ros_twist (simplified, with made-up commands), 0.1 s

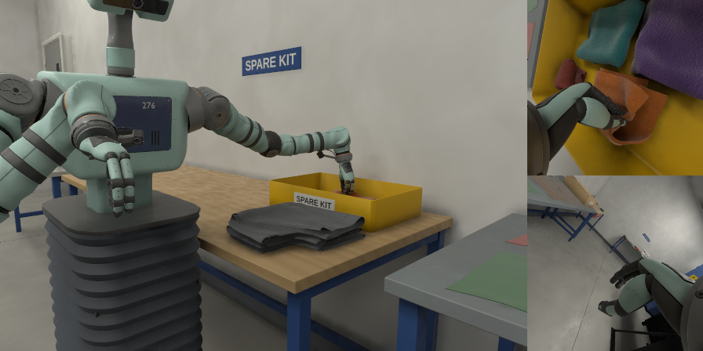R 450 -169 221, 31 -4 -95, 94 -14 31, 37, tips 13 14 104, 17 64 105, 3 64 105. L 97 805 56, -34 31 -89, -86 27 43, 0, tips 12 -31 106, 17 -42 106, 4 -42 106. Base. Camera 972 -360 349, -75 65 -16, 66 75 0

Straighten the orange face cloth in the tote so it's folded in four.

right_twist: {linear: {x: 0.000, y: 0.000, z: 0.000}, angular: {x: 0.00, y: 0.00, z: 0.00}}
right_gripper: {position: 0.037}
right_thumb: {thumb_x: 0.000, thumb_y: 0.000, thumb_z: 0.000}
right_index: {index_x: 0.000, index_y: 0.000, index_z: 0.000}
right_middle: {middle_x: 0.000, middle_y: 0.000, middle_z: 0.000}
left_twist: {linear: {x: -0.016, y: -0.001, z: -0.040}, angular: {x: 0.06, y: -0.13, z: 0.31}}
left_gripper: {position: 0.000}
left_thumb: {thumb_x: 0.000, thumb_y: 0.000, thumb_z: 0.000}
left_index: {index_x: 0.000, index_y: 0.000, index_z: 0.000}
left_middle: {middle_x: 0.000, middle_y: 0.000, middle_z: 0.000}
cmd_vel: {linear: {x: 0.000, y: 0.000}, angular: {z: 0.00}}
